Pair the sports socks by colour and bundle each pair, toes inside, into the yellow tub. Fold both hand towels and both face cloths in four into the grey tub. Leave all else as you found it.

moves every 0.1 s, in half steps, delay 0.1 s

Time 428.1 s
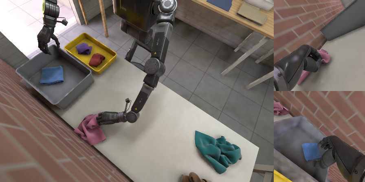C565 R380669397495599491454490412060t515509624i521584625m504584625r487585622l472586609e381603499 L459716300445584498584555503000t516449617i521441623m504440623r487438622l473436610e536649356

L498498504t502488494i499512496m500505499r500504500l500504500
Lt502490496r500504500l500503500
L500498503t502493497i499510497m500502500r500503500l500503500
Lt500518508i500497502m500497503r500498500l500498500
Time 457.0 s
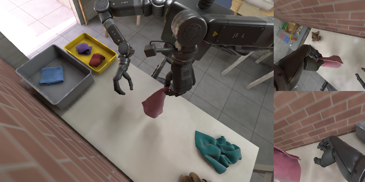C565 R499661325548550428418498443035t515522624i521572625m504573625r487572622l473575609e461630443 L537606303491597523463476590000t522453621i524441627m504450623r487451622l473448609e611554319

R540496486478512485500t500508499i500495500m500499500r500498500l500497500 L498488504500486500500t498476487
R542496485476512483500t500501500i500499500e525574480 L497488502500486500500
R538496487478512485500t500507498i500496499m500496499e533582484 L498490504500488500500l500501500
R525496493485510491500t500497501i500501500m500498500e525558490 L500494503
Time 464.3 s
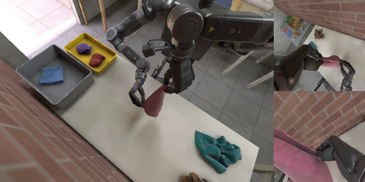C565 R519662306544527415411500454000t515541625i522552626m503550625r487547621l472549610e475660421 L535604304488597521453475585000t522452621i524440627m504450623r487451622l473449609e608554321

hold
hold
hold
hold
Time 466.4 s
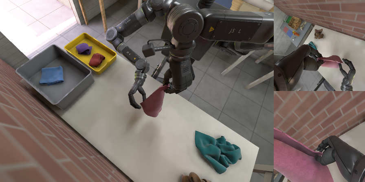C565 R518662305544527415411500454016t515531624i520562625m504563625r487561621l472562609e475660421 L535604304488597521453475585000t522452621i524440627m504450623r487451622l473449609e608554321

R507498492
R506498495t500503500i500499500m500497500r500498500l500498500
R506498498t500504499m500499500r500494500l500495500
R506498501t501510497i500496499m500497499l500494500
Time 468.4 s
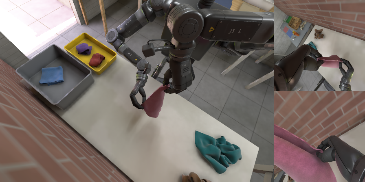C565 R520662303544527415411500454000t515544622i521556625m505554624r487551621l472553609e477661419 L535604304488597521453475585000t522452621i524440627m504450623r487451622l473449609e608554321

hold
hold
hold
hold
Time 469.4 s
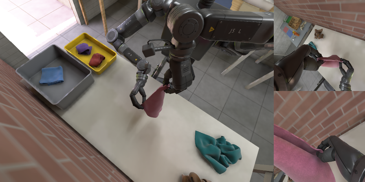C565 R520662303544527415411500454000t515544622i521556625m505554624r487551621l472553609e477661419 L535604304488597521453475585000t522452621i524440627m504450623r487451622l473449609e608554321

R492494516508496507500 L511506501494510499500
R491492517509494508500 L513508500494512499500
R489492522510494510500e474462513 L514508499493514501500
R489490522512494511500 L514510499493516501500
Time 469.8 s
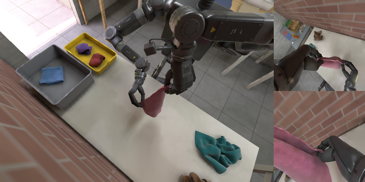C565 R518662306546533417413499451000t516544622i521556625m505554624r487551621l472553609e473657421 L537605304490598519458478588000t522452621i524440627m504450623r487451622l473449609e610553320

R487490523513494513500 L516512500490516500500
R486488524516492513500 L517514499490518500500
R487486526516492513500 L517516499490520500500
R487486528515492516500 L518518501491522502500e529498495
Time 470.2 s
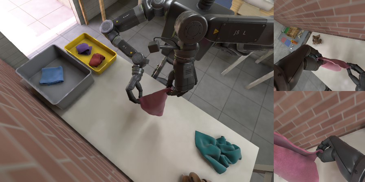C565 R515660311546544423415496447000t516545622i521556625m505554624r487551621l472553609e468648424 L540608303492599514470484594000t522452621i524441627m504450623r487451622l473449609e615553319

R487486528517492518500i499482492 L517520502490522503500
R487482528517492518500 L518522501490522503500
R490480529517492518500 L517524502490524503500
R488482530517492518500m500491496 L517526502488526504500
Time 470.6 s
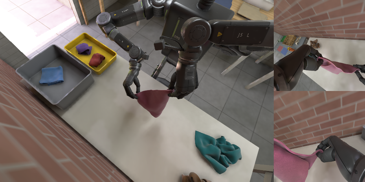C565 R511658317544558431419492442000t516545622i523556625m505554625r487551621l472553609e464639427 L543613303492599508485491598000t522452621i524441627m504450622r487451622l473449609e621553318

R488480530516492520500e486448514 L517526502488526504500
R490478529516492520500 L517526502488526504500
R491476527516492520500l500499500 L515528503489526506500
R493478526516492520500t503527485r500499500 L515530503491526507500
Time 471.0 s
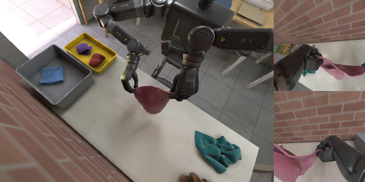C565 R508655323538571441424488436000t517545622i523556625m504553625r487551621l472553609e461629430 L546619303491600501504499600000t522452621i524441627m504451622r487451622l473449609e628555315

R493478526515494522500 L514530504491526507500
R496478527515494522500 L511530504491526507500e528512488
R496476524513494520500 L511530504491524507500e527514489
R496476524513494520500 L509528505491524507500
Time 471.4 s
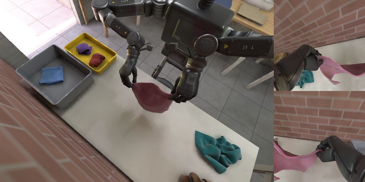C565 R506651329529582451429484431000t517545622i523556625m504553625r487550621l472552609e460621431 L548626303486599496523507597000t521452621i524441627m504451622r487451622l473449609e635559312

R497478522513494520500 L509530505491524507500
R499478521512496518500 L508528507492524509500m500503499
R499480518509496518500 L508528507493522508500r500501500
R501480517508496517500 L507524505495520507500
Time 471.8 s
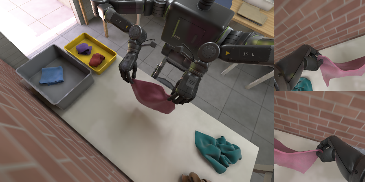C565 R505647334519589459435480427000t517545622i523557625m504553625r487550621l472552609e459615431 L549632304480598493539515591000t521452621i525441627m504452622r487451622l473449609e640563308

R501482517510496515500 L505524506495520507500i495525490
R501482514508496514500 L502522506495518507500t499476487e519536479
R503484513506498513500 L502520506495516507500e518538478
R502486512506498513500 L504518505497514505500i498525489m500503498l500501500e518538481
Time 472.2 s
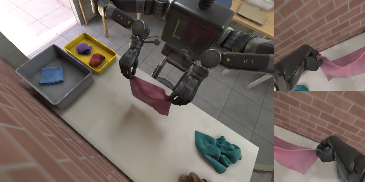C565 R504644337509593465439477424000t517546622i523557625m504553625r487550621l472552609e459611430 L549637305474596492550520584000t520452621i521441627m504452622r487452622l473449609e645569305

R503488510506498511500 L504514505497512505500t500476486i499526489
R502490509505498509500 L502512506498510504500m501503499
L501506504500506503500
R500496503
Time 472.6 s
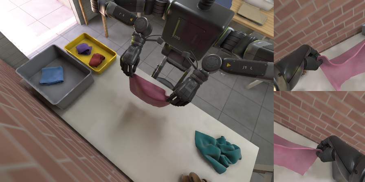C565 R504641340502595468442475422000t517546622i523557625m504553625r487550621l472552609e460608429 L550641306470595492557524578000t519451621i520440627m504452622r487452622l473450609e648576302

hold
hold
R501498502
hold
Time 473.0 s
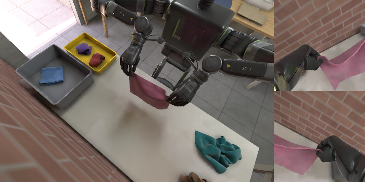C565 R504641340501595468442475422000t517546622i523557625m504553625r487550621l472552609e460608429 L550641306470595493558524578000t520451621i520441627m505452622r487452622l473450609e648576302

L497498500
R500498503
hold
hold
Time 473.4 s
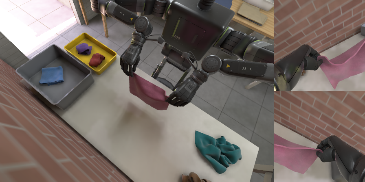C565 R504641340501595468442475422000t517546622i523557625m504553625r487550621l472552609e460608429 L549641306470595493557524578000t520451621i520441627m505452622r487452622l473450609e648576301

hold
hold
hold
hold
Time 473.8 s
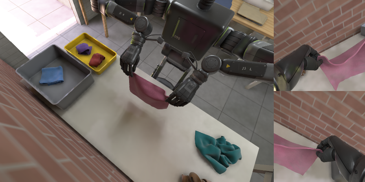C565 R504641340501595468442475422000t517546622i523557625m504553625r487550621l472552609e460608429 L549641306470595493558524578000t520451621i520441627m505452622r487452622l473450609e648576301

hold
hold
hold
hold
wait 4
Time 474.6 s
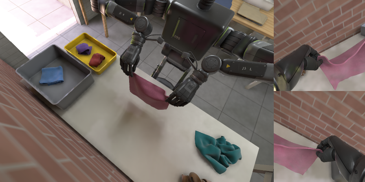C565 R504641340501595468442475422000t517546622i523557625m504553625r487550621l472552609e460608429 L549641306470595493557524578000t520451621i520441627m505452622r487452622l473450609e648576301

hold
hold
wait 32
R500512503498500497500 L504512499502502506500
R495528504495498494500e497516522 L508528497506504511500e525548483
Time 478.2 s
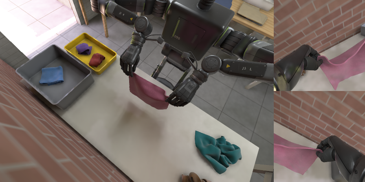C565 R504641340502595468442475422000t517546622i523557625m504553625r487550621l472552609e460608429 L549641306469595493558525578000t520451621i520441627m505452622r487452622l473450609e648576301

R494536505495498494500 L508536494509504511500e529566479
R494534505495498494500 L507534492509504511500
R494536505495498494500 L505536493507502509500
R494534502495498494500 L503534495506502508500
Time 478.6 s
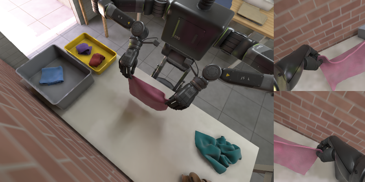C565 R503649340507594465442475422000t517546622i523557625m504553625r487550621l472552609e459612434 L550649305462592499558525578000t520451621i520440627m505452622r487452622l473450609e653587298

R494534499 L500534497505502506500
R494534499498500497500 L499534496
R493534495499500498500 L497534492
R491534489 L493534488
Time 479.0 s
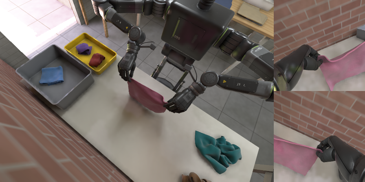C565 R501656340510593463442475422000t517546622i523557625m504553625r487550621l472552609e459618437 L550656304459591502558525578000t520451621i520440627m505452622r487452622l473450609e655594296

R486534483 L486534483
R481534477 L481534477e480514491
R478534472 L478534472e475512492
R476534470e502510486 L475534469e475514492
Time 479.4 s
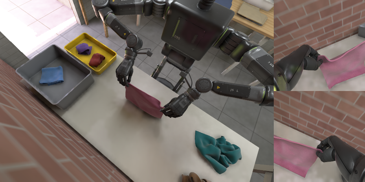C565 R498664336510593463442475422000t517546622i523557625m504553625r487550621l472552609e459622436 L547664299459591502558524578000t520451621i520440627m505452622r487452622l473450609e652598294

R474534467e502510483 L474534467e475518492
R473532466e502512483 L474532467e473518491
R475534469e503516482 L475534469e474520493
R476532470 L476532470e477522493
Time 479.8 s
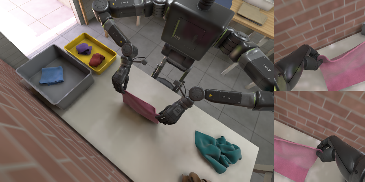C565 R493671328510593464442476422000t517546622i523557625m504553625r487550621l472552609e460624433 L541671292459591502558524578000t520451621i520440627m505452622r487452622l473450609e646602292

R478534472 L479532471e475520494
R479532473498500501500 L479532473500500503500e478522495
R480532475 L479532473e478522495
R480536475498500501500 L482534474497500502500
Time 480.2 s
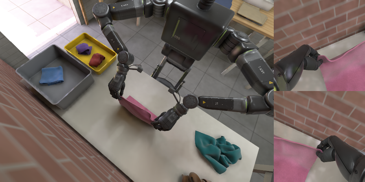C565 R488679322510593463442475422000t517546622i523557625m504553625r487550621l472552609e461627429 L536679286458591502558525578000t520451621i520440627m505452622r487452622l473450609e641606291

R479530473497500502500 L479530473
R480534475497500502500 L482536474497500502500
R480532475497500502500 L480534475
R479532473497500502500 L480534475497500502500
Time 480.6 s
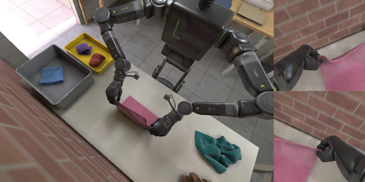C565 R483686316509592462443473422000t517546622i523557625m504553625r487550621l472552609e462632425 L532686280457591500558527577000t520451621i520440627m505452622r487452622l473450609e636612290

R479532473497500502500 L479532473495500504500
R481532477497502502500 L480530475e473526501
R489520486 L489518486
R496506495497500500500
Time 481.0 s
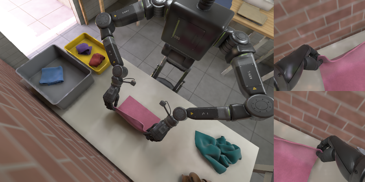C565 R479693310507592461443471423000t517546622i523557625m504553625r487550621l472552609e464636421 L528693274456590499557529577000t520451621i520440627m505452622r487452622l473450609e632618290

hold
R502496503498500501500 L503496500
hold
hold
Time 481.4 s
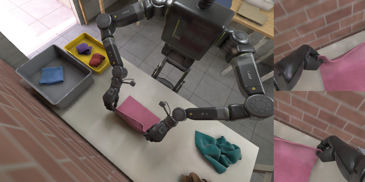C565 R479694310507591460443470423000t517546622i523557625m504553625r487550621l472552609e465637421 L528694274456590498557529577000t520451621i520440627m505452622r487452622l473450609e631618290

hold
hold
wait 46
R511498514498502504500 L510498513495500504500
R524500527493504508500e500512516 L521500524491502505500
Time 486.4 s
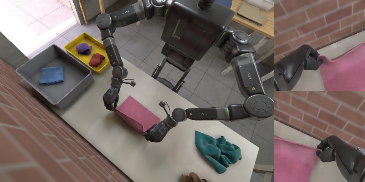C565 R479694310507591460443470423000t517546622i523557625m504553625r487550621l472552609e465637421 L528694273456590498557529577000t520451621i520440627m505452622r487452622l473450609e631618290

R533502532492504509500e502518519 L527502527489502506500
R533502532495502509500 L526502526489502506500
R529504530495502509500 L526504526491500505500
R528506529493504508500 L526508526491500505500
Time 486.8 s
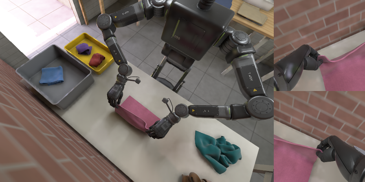C565 R484694316501590456444464426000t517546622i523557625m504553625r487550621l472552609e465640425 L532694278453588493557537574000t520451621i520440627m505452622r487452622l473450609e637623291

R528508529493504508500 L523506525492502506500
R528508529495502509500 L523508525492502506500e521516504
R528510529495502509500 L526510526492500506500
R528514529496504508500 L526514526491500505500
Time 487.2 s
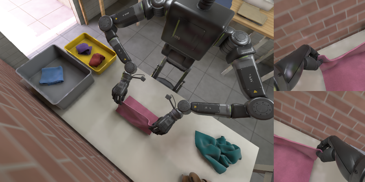C565 R490696321494587452444457429000t517546622i523557625m504553625r487550621l472552609e466646428 L537696283450586488556543571000t520451621i520440627m505452622r487452622l473450609e642627292

R528518529495504507500e509522508 L524518527492500503500
R528522529495502507500e509522508 L523522525492502503500
R525524528496502508500e512524508 L523524525494502505500
R527526527496502508500e513526507 L521524524494500505500
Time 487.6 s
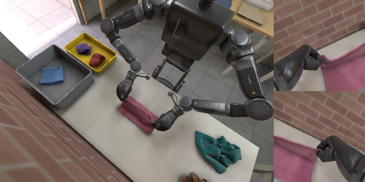C565 R495700327488585449445451432000t517546622i523557625m504553625r487550621l472552609e468650430 L542700288448583483555548568000t520451621i520440627m505452622r487452622l473450609e645632293

R524524524495502507500 L520524522494500505500
R520524522497502505500 L519524521495500504500
R516522520499502506500 L517522518496498501500
R515522519499502506500 L512520516496498501500
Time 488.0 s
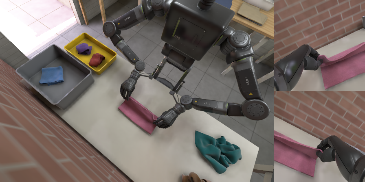C565 R499705332483583447447447434000t517546622i523557625m504553625r487550621l472552609e471656432 L546705293445581479553553566000t520451621i520440627m505452622r487452622l473450609e647637295

R512520516499502506500 L511520514
R514520514 L511520514497500502500e495514504
R513520513500502503500 L511518514497500502500
R510520513500502503500 L510518513496500501500
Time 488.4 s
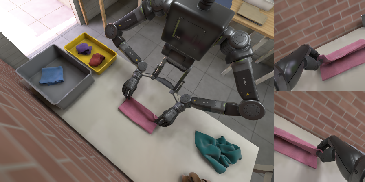C565 R502709336480582447448445435000t517546622i523557625m504553625r487550621l472552609e473660433 L548710296445580477552555565000t520451621i520440627m505452622r487452622l473450609e647641296

R509518511499502506500 L507518509
R507518509 L506518508
R504510505 L504510505
hold
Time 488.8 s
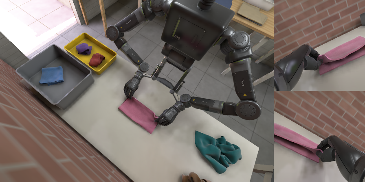C565 R504714338477581447449443436000t517546622i523557625m504553625r487550621l472552609e475663433 L550714298444579475552556564000t520451621i520440627m505452622r487452622l473450609e646644297

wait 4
R498500501
hold
hold
hold
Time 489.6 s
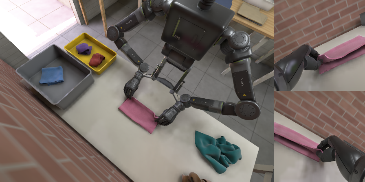C565 R504715338477581447449443436000t517546622i523557625m504553625r487550621l472552609e475663433 L550714298444579475552556564000t520451621i520440627m505452622r487452622l473450609e646644297

hold
R500498500t502524487i497484493m501493496r500501500l500501500 L500498500t499479488i500524490m500502499l499499500
R499496498t500511495i497491497m500498498r500504500l500504500 Lt497491496i501516494m500498501r500496500l499496500
Rt499495501i498499500m500504500r500508500l500506500e497494492 L499498498t495508501i501505497m499491502r501494499l499492500
R497496500t499490502i499501500m500505501l499507500 L500496497t494511503i500504498m499491503r500493500
R498496501t499486502i500504500m500508501r500508500l499508500 Lt493517503i499500497m499487502r500493499l500493500
R498496501i500502500m500504501r500503500l500504500 L500494500t495512502i500500498m500492501r500494500l500495500
